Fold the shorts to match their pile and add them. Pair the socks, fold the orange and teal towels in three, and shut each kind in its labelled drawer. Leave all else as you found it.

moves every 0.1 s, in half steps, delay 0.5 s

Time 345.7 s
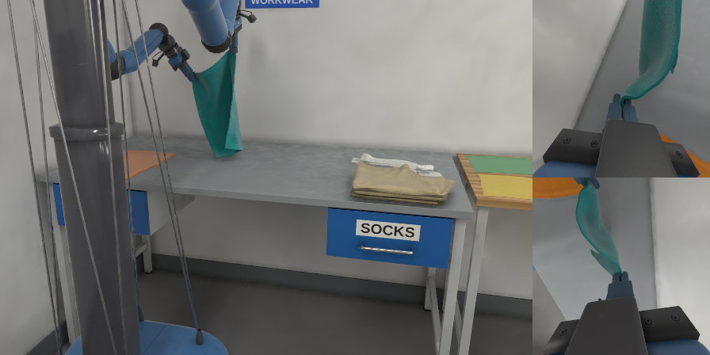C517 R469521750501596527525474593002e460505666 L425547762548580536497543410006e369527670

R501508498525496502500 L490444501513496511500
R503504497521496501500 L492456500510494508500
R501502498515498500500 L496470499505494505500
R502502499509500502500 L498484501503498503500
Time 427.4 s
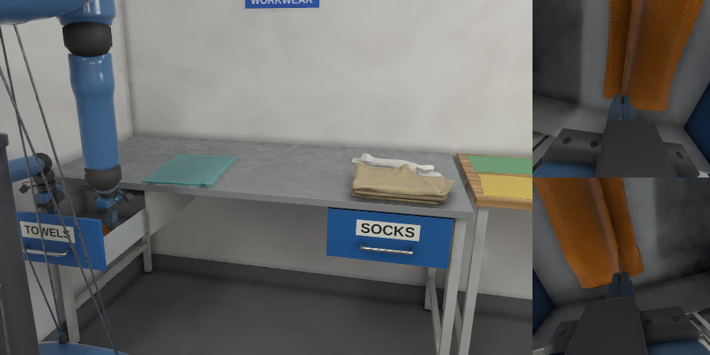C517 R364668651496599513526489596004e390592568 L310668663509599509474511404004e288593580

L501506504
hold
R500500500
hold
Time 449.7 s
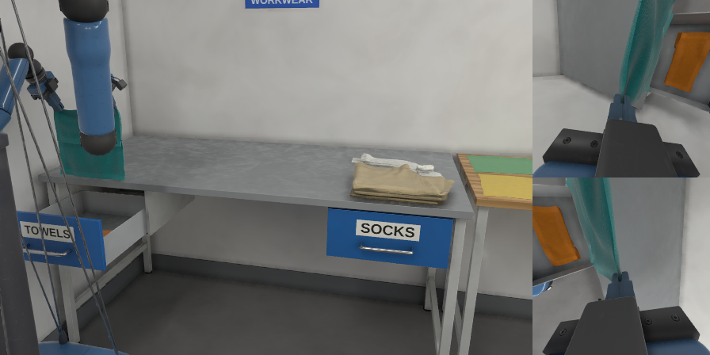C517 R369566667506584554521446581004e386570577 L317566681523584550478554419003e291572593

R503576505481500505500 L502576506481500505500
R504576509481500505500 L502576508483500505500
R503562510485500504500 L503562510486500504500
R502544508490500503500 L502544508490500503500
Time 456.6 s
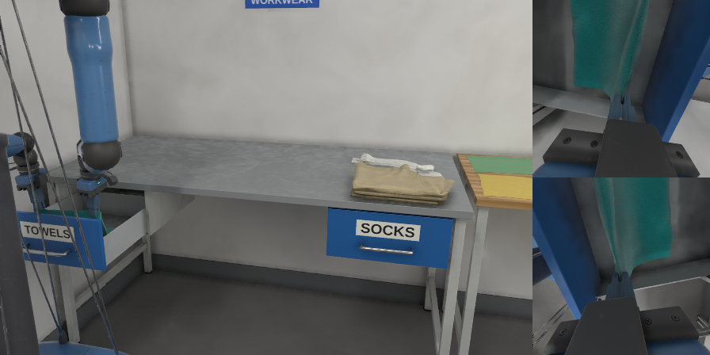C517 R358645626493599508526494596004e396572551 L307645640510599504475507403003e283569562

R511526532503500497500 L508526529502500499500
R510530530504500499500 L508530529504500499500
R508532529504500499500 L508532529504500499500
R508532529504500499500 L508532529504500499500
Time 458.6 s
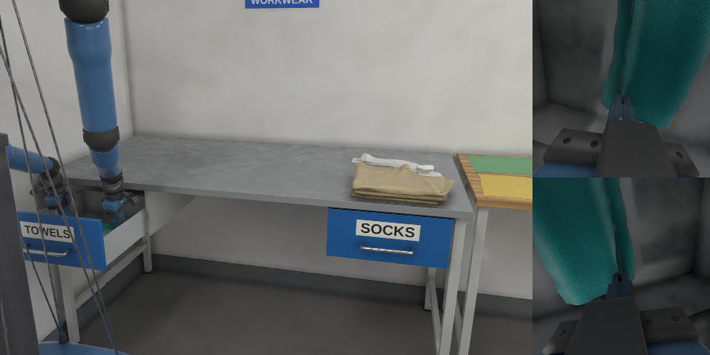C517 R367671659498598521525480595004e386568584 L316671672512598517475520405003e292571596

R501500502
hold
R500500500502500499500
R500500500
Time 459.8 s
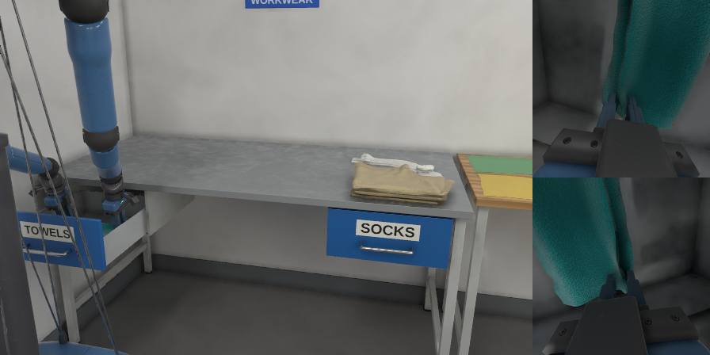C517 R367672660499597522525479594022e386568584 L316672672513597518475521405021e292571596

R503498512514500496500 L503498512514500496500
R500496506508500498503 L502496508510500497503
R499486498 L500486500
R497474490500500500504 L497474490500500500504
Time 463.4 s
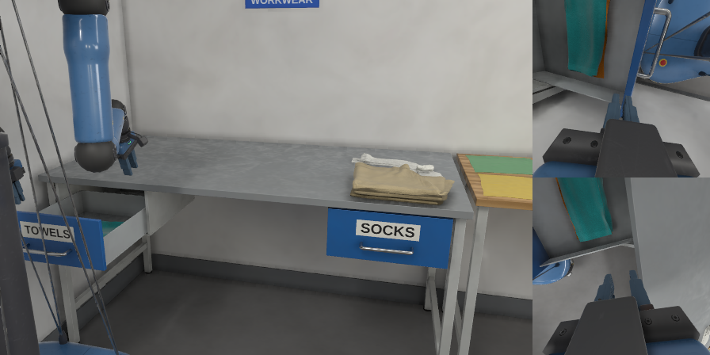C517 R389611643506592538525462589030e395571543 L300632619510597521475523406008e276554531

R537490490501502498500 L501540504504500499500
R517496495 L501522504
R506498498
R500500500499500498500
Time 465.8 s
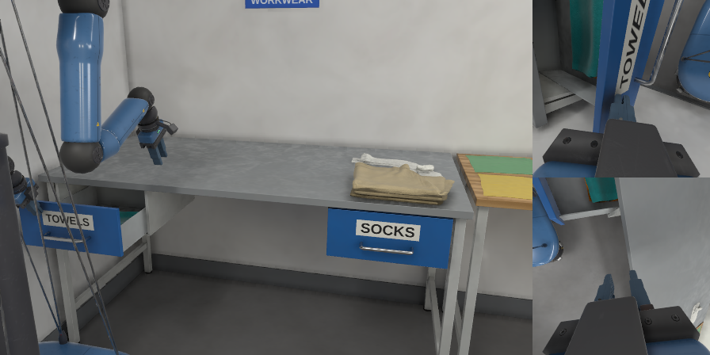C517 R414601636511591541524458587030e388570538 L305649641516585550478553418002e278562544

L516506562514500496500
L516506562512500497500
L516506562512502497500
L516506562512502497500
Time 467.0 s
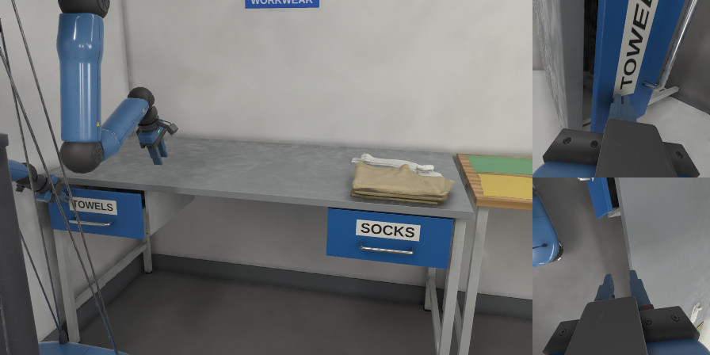C517 R414601636511591541524458587030e388570538 L315650676522565572483576437002e285571568

L505506511499500498500
L506506515
L505506517
L507506519
L506506517
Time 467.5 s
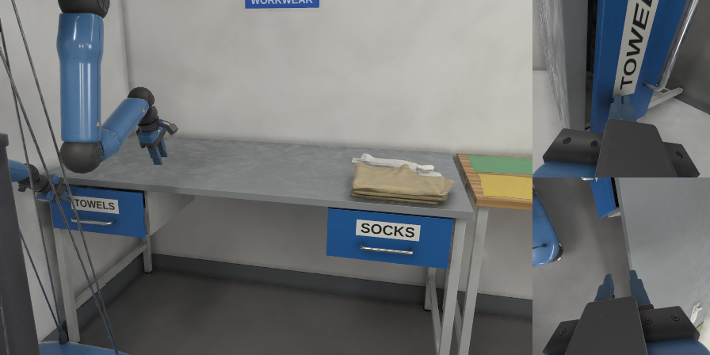C517 R414601636511591541524458587030e388570538 L315650678522564573483577438002e285571570

L506508517
L506508517
L506506517
L506506517
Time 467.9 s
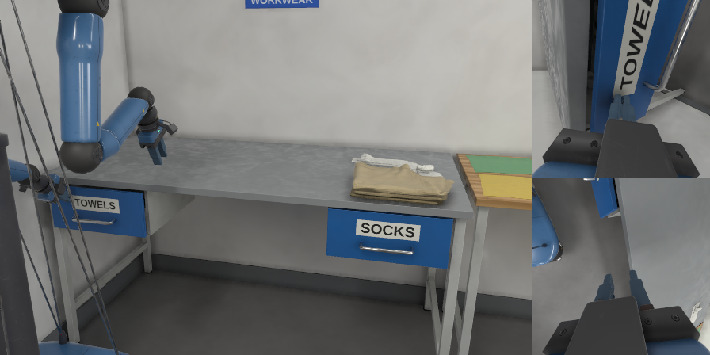C517 R414601636511591541524458587030e388570538 L316650680523563574484577439002e285571571

L507506519499502498500
L506508517
L506508517
L506506517
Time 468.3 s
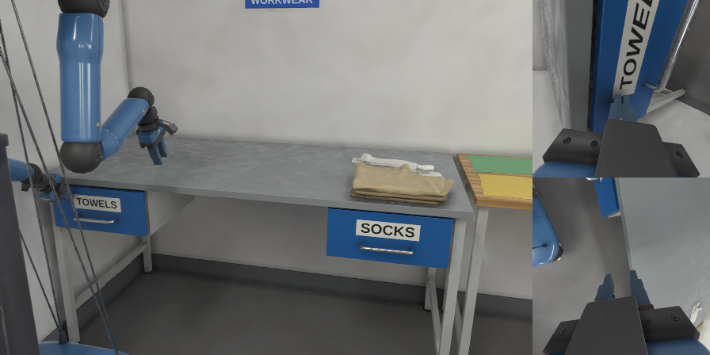C517 R414601636511591541524458587030e388570538 L316651682523563574484577439002e286571573

L501502502500500500500
hold
hold
hold
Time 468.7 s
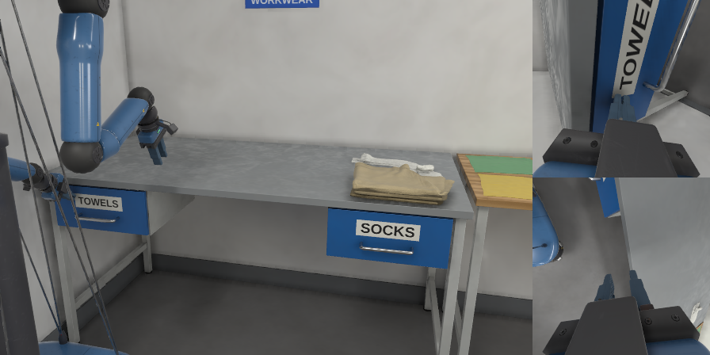C517 R414601636511591541524458587030e388570538 L317651685523563574484578439002e287572575

hold
L494492479494498500506
L486482456489496499510
L484472448484490494500
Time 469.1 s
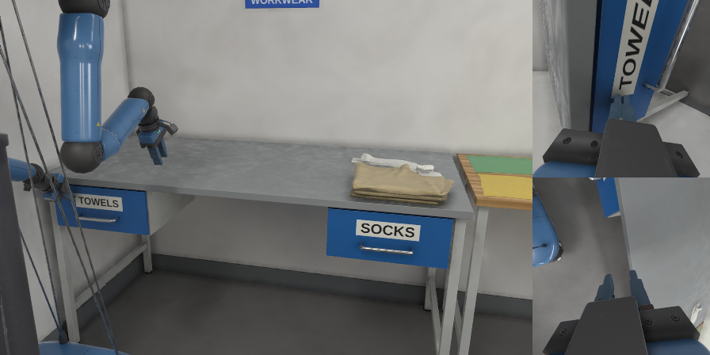C517 R414601636511591541524458588030e388570538 L317651685523563574484578439002e287572575

L486462454482484488514
L488460462480480487500
L489460468478476487519
L491460475480476487500
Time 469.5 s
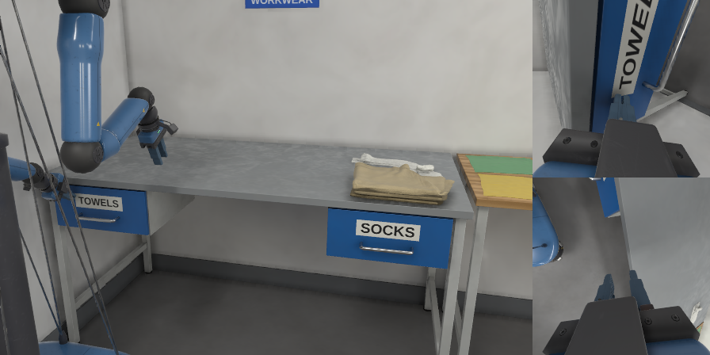C517 R414601636511591541524458588030e388570538 L317650683523564573485577438002e286572574

L495460481479476485511
L496460486479476485500
L497460495482476486504
L498462499484474488500
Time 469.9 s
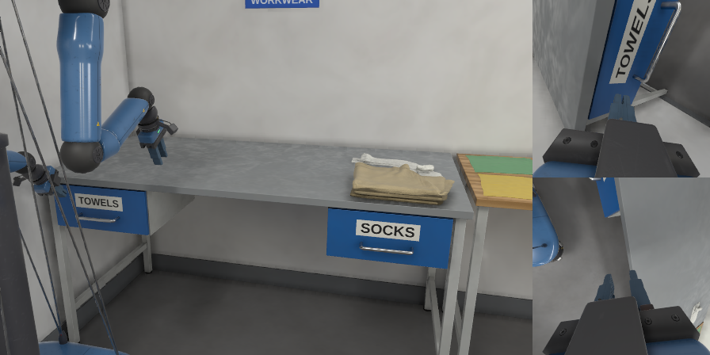C517 R414601636511591541524458588030e388570538 L313643673520572566497568427002e283569563

L501464502486472487505
L501464504488472487500
L499464504486472487504
L500466506486472487500
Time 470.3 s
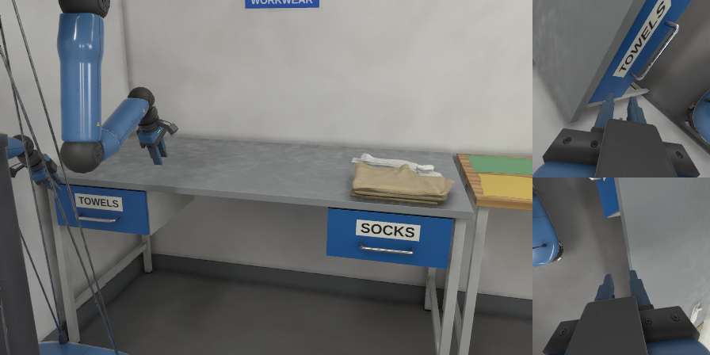C517 R414601636511591541524458588030e388570538 L312634668517580558519555419026e282568559

L502466508486472487504
L502466506486472487500
L502466508488472487504
L503468510488470487500
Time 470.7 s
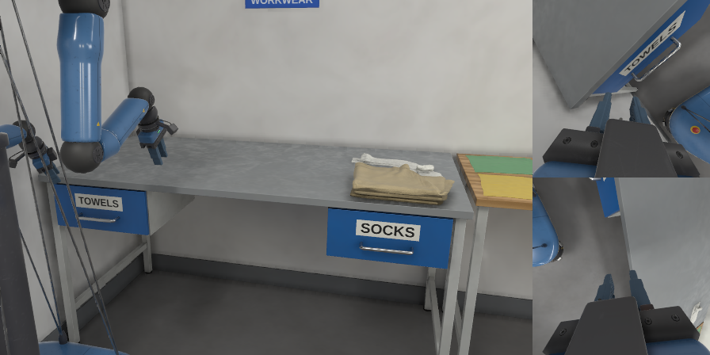C517 R414601636511591541524458588030e388570538 L312625668514584552541543420035e282569561

L501470512489470488504
L503470518491470488500
L506470523493470487503
L507472527493470487500
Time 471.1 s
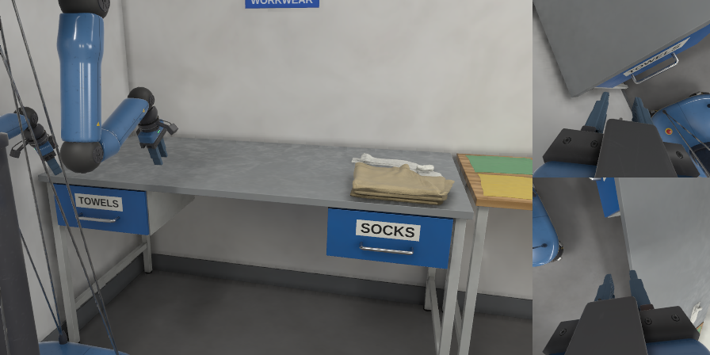C517 R414601636511591541524458588030e388570538 L312617670512588546562529427043e284570566

L508472531491470488504
L509472535491470488500
L509474535493470489500
L508480529496476491500
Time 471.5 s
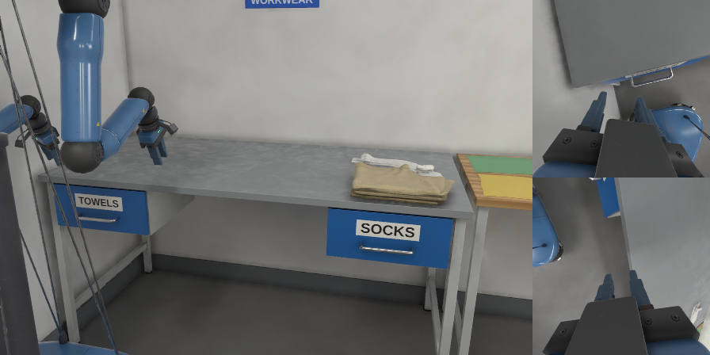C517 R414601636511591541524458588030e388570538 L312611672511590541578518440051e286571572

L506488521497484495500
L503494510497492497500
L501496502499498498503
hold
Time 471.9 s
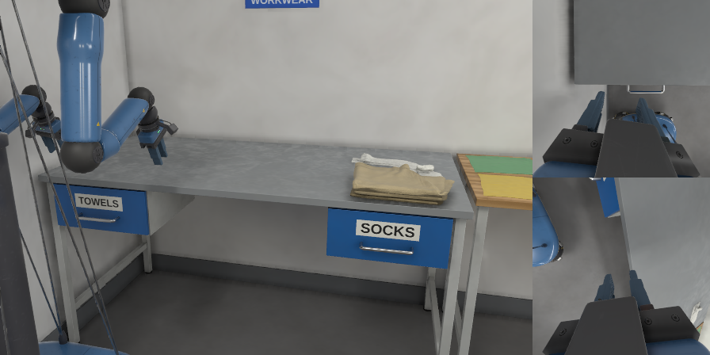C517 R414601636511591541524458588030e388570538 L314604679510592537592506462058e288572583

hold
hold
hold
hold
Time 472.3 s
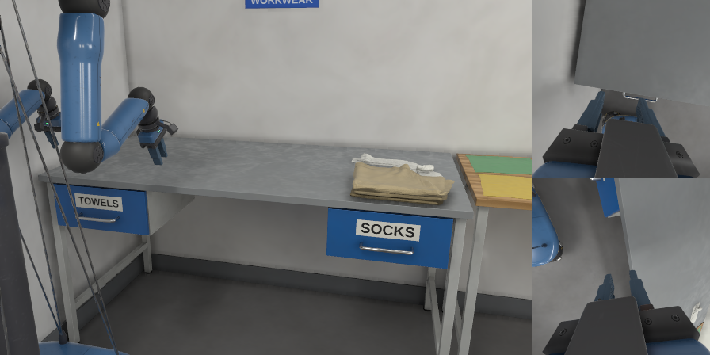C517 R414601636511591541524458588030e388570538 L315601684509593536597500474058e290572590

B501499500
B502496499
B505492497
B508487496
B510482495
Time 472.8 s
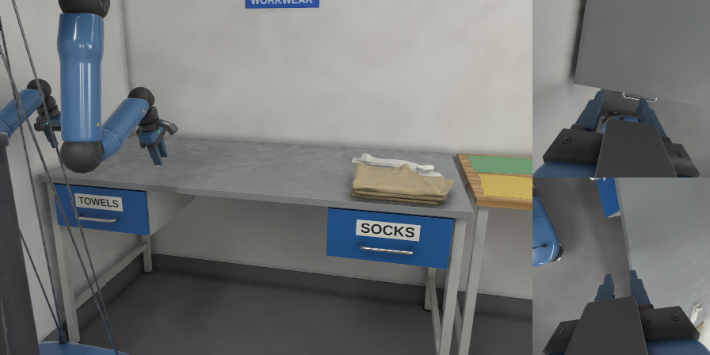C517 R414601636511591541524458588030e388570538 L315601684510593536597500474061e290572590

B512477493
B515474491
B518470491
B519466490
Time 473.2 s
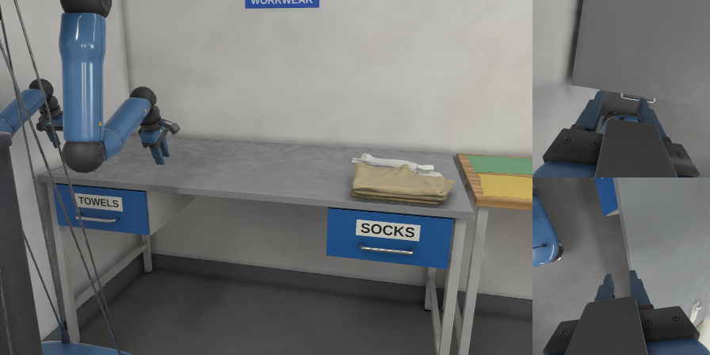C517 R416601636512591541524458587030e390570539 L317601685510593536597500474061e292572590

B521462488
B523459487
B525456487
B527453486
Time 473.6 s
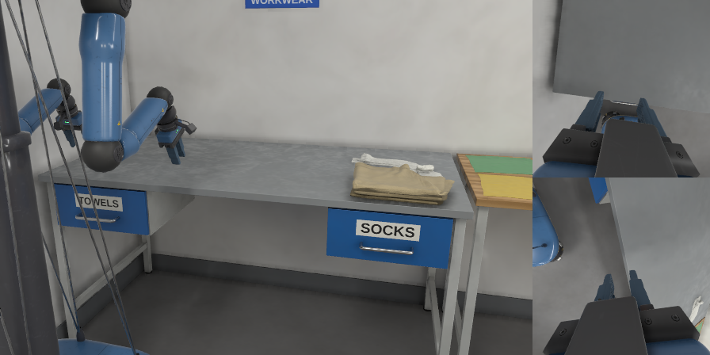C517 R429601638512591540526458587030e400570540 L331601688511593536596500472061e304572594

B529450484
B530447483
B531444483
B532442483
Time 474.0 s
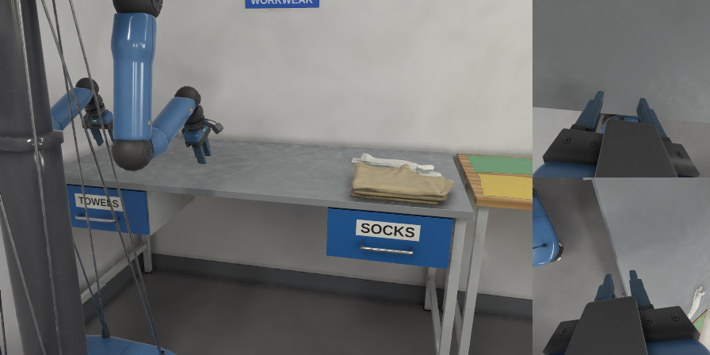C517 R450601639514591540529458586030e418570543 L354601693512593536595500469061e324572600

B533441482
B534440481
B534438480
B535437480
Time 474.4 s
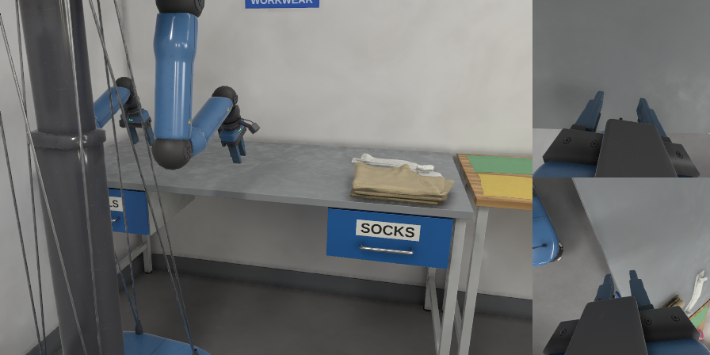C517 R483601640516591539534458584030e443570545 L390601699514593535593500463061e351572607

B535437481
B536437481
B535436480
B535437480
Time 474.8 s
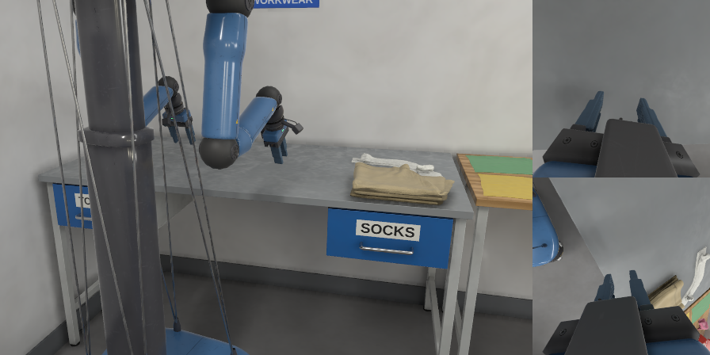C517 R518601639518591538538458582030e471570547 L429601703516593534591500458061e383572613

B535438481
B535439482
B534440482
B532442482
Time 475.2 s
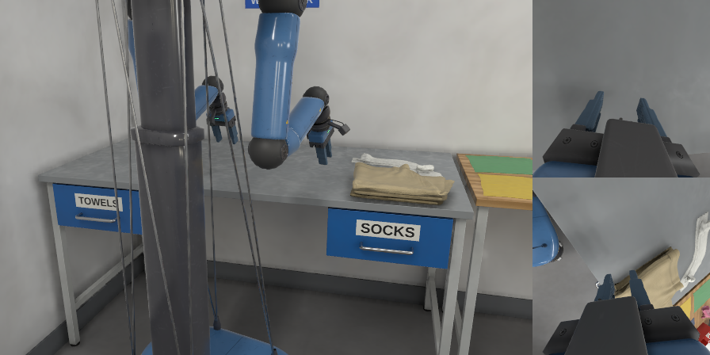C517 R555601635520591537543458580030e502570546 L469601705518593533588500453061e418572618

B531444482
B530446483
B529448484
B527451485
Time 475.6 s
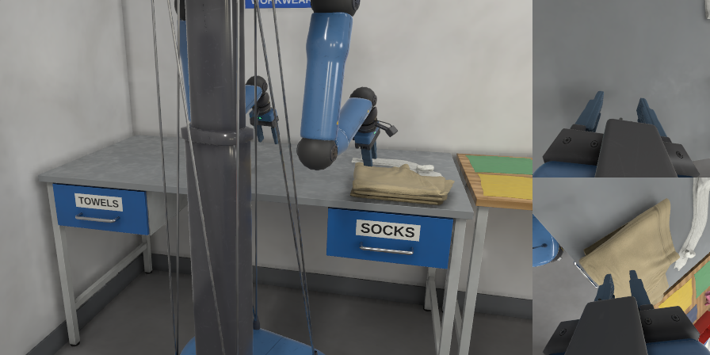C517 R590601630522591536548458577030e533570544 L509601704520593532585500448061e453572621

B526455486
B524458487
B522461488
L497500500 B520465489
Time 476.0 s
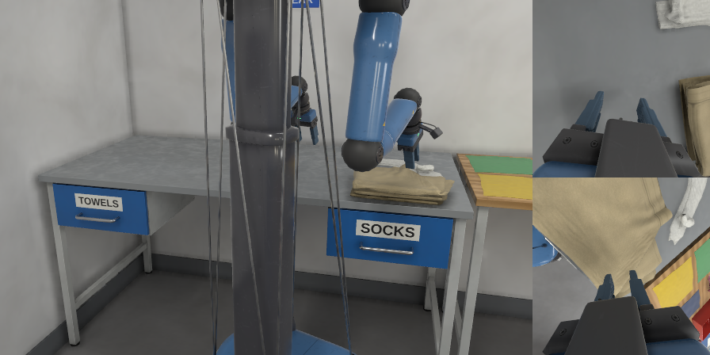C517 R622601623524591534552458574030e560570540 L545601701521593531582500443061e485572621

B518469490
B516473492
B513477493
B511481494
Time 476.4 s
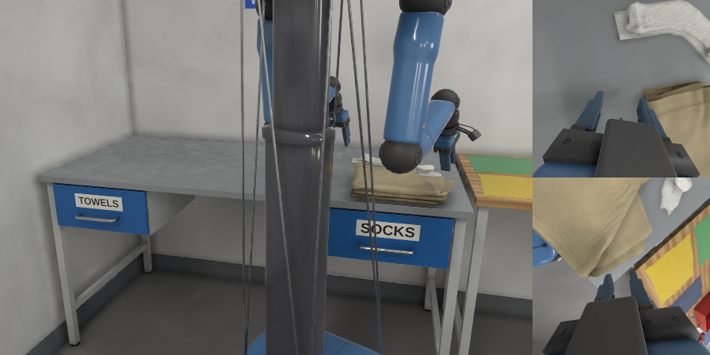C517 R647601616526591533555458572030e582570536 L573601698523593530580500440061e511572620

B508486495
B506490497
B503494498
hold
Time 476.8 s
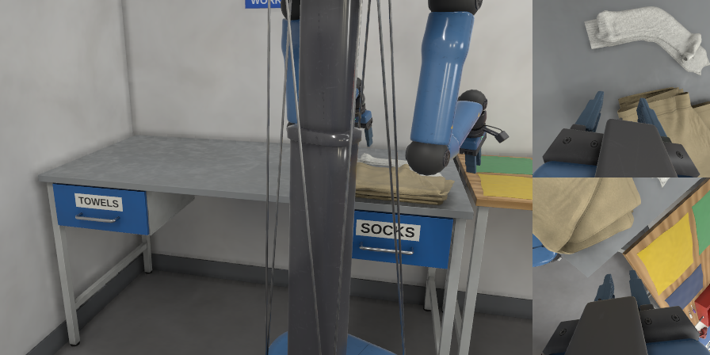C517 R663601611526591533557458570030e598570533 L592601695523593529578500437061e529572619

hold
hold
hold
hold
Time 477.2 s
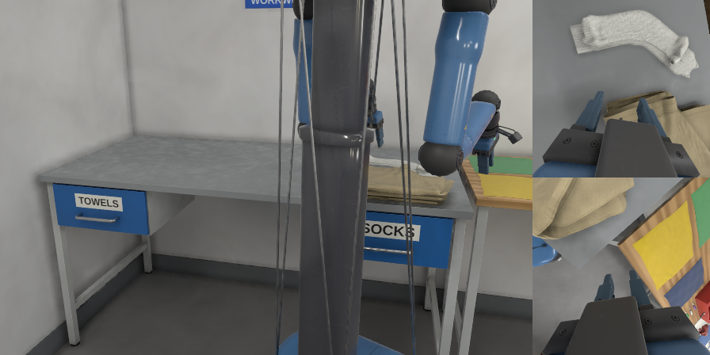C517 R671601609527591532558458570030e605570531 L600601693524593529577500436061e537572618

hold
L516500513
L530502527498500501497
L545506538497500503497
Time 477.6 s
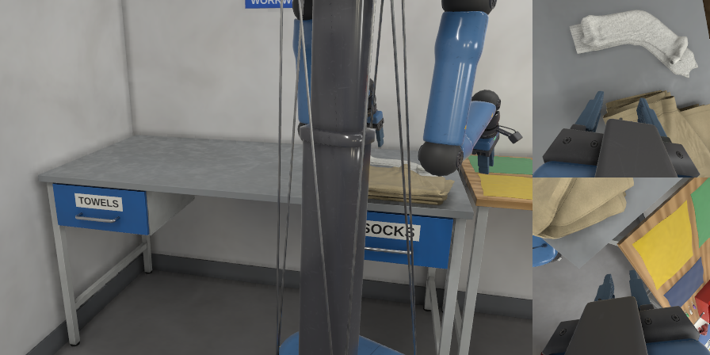C517 R670601609527591532558458570030e605570531 L600601693524593529577500436061e538572618

L554508546
L559512550498500501500
L558514548498500501500
L554516546498500501500
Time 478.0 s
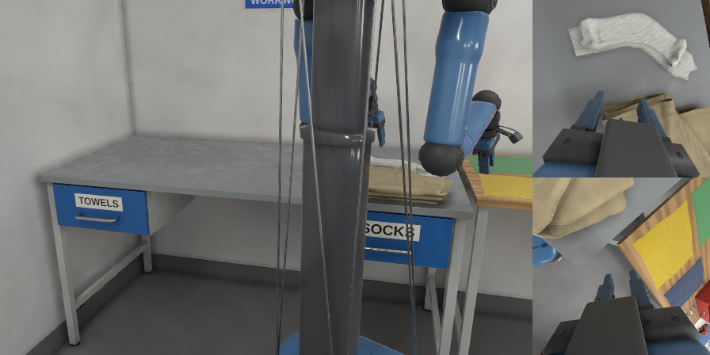C517 R671601608527591532558458570030e606570531 L603601695524593529577500436061e539572619

L552518545497500503500
L552522545
L553524542498500501500
L551530541498500501500
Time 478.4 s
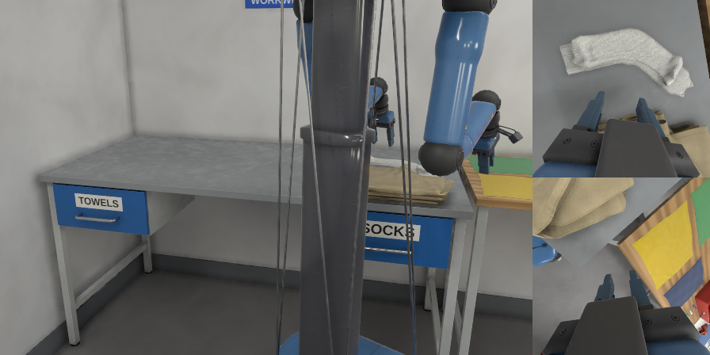C517 R671601609527591532558458570030e606570531 L615604706522594527577500436058e549569630

L551536541498500501497
L550542539498500501500
L545544536498500501500
L533538527
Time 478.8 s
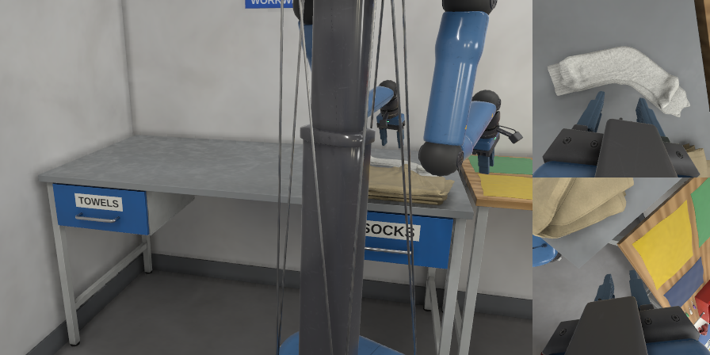C517 R670601608527591532558458570030e606570531 L625608715521595525577500436058e560564642

L522528518500500500500
L512514508
hold
hold
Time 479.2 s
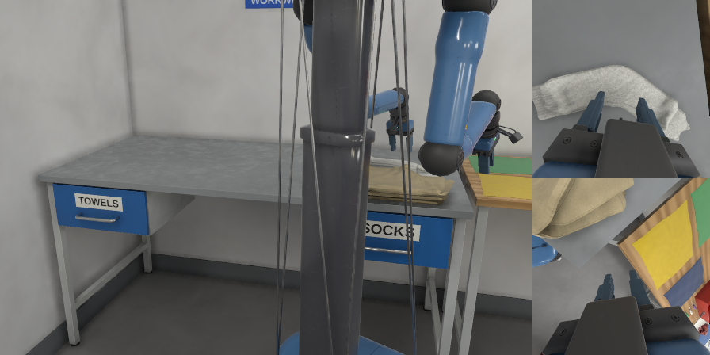C517 R671601609527591532558458570030e606570531 L638617725519595523577500436055e571555652

hold
hold
L497506500
L496512498
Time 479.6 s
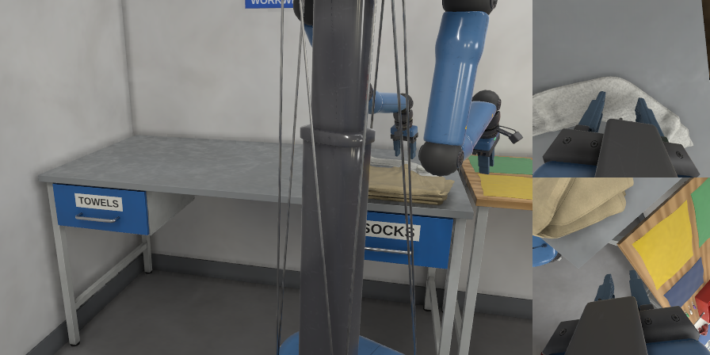C517 R671601609527591532558458570030e606570531 L643622728519596523577500436055e578548659

L493518495
L493520495
L493518495
L495512497498502501500
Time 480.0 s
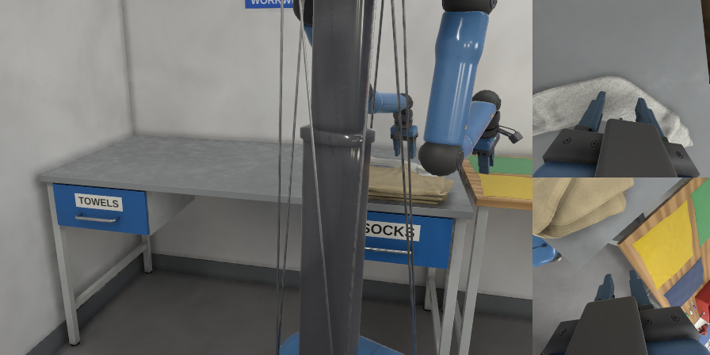C517 R670601609527591532558458570030e606570531 L642622728519596523577500436055e577548658

L499506498
L500502500500500500500
L500500500
hold
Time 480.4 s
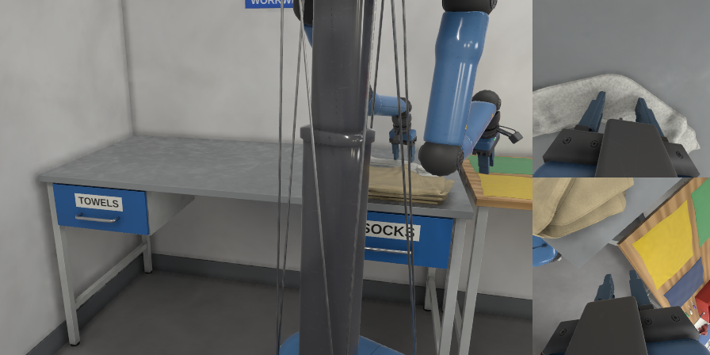C517 R671601609527591532558458570030e606570531 L641627727519596523577500436055e577548658

hold
hold
L500502500
L500504500
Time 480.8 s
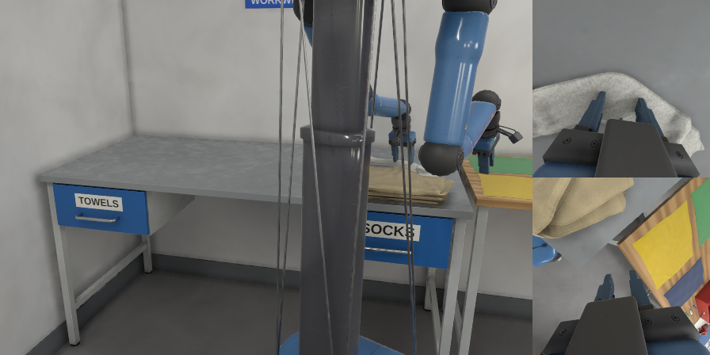C517 R671601609527591532558458570030e606570531 L641628727519596522577500436055e577548659

L501506502
L501506502
L501506502
L501508502
L500508500500500500495
L500508500
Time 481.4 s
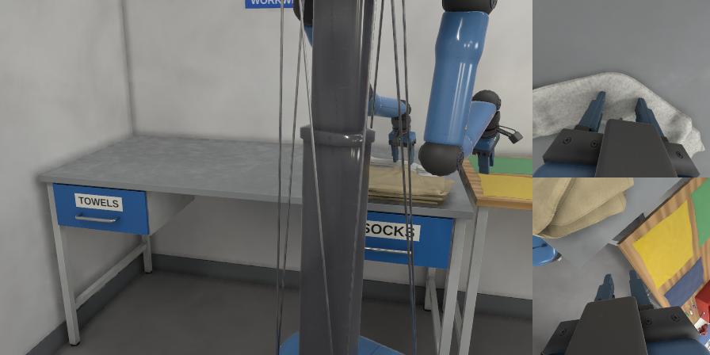C517 R671601609527591532558458570030e606570531 L641628727519596522577500436055e577548659

hold
hold
hold
hold
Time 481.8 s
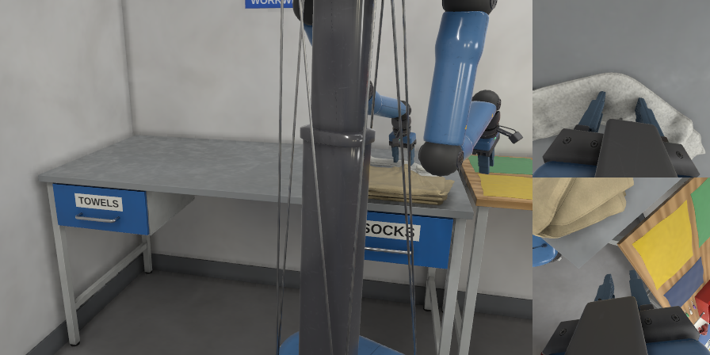C517 R670601608527591532558458570030e606570531 L641629727519596522577500436055e578546660

L497510500500500500494
hold
hold
hold
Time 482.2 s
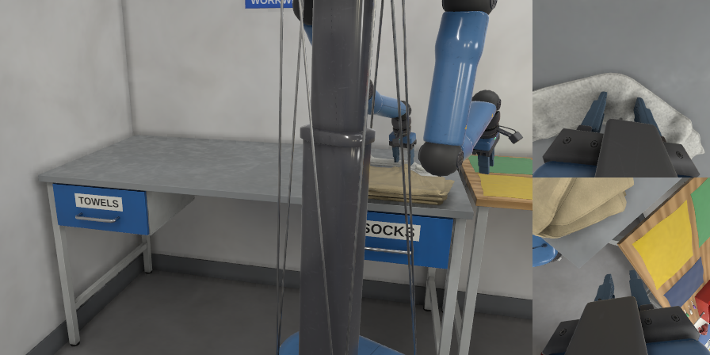C517 R670601608527591532558458570030e606570531 L641629727519596522577500436050e579546660

L499510498498500501494
hold
hold
hold
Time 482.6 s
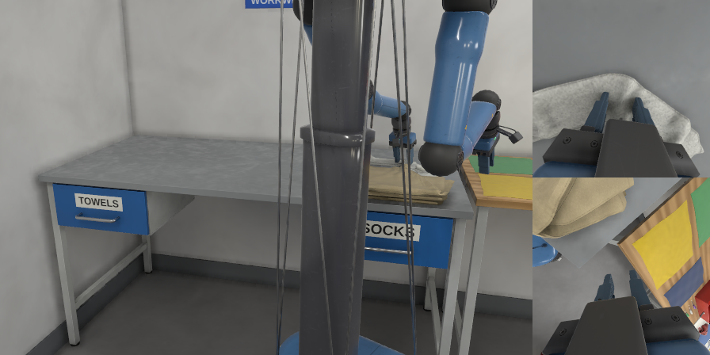C517 R670601608527591532558458570030e606570531 L641629728519596523577500436044e579546660

L497510500500500500494
hold
hold
hold
L499512498500500500494
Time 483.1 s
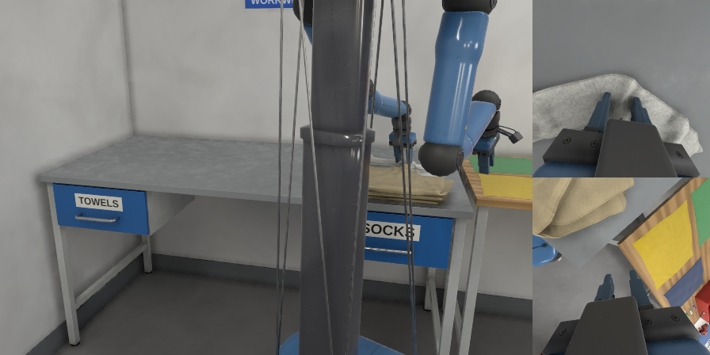C517 R670601608527591532558458570030e606570531 L641629728519596522577500436038e579545660

hold
L497510497
hold
L496512498498500501494
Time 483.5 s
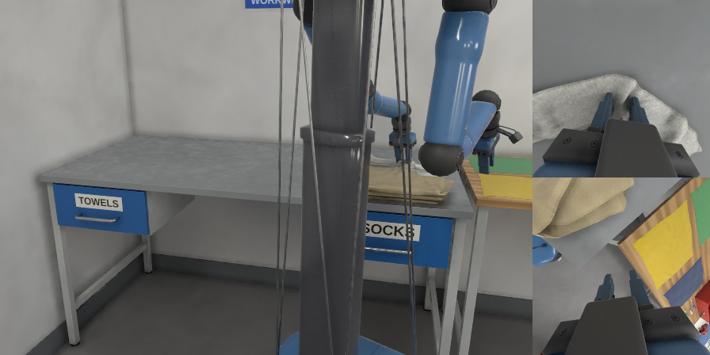C517 R670601608527591532558458570030e606570531 L642629728519596522577500436033e579546660

hold
hold
L497510497
L497510497498500501494
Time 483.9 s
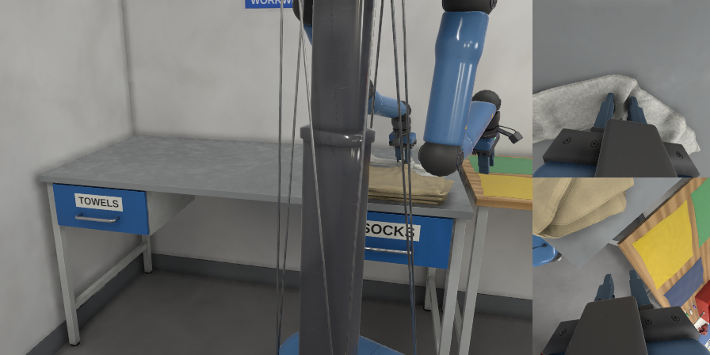C517 R670601608527591532558458570030e606570531 L642629728519595523577500436027e579546660

hold
hold
hold
L496510498500500500494
hold
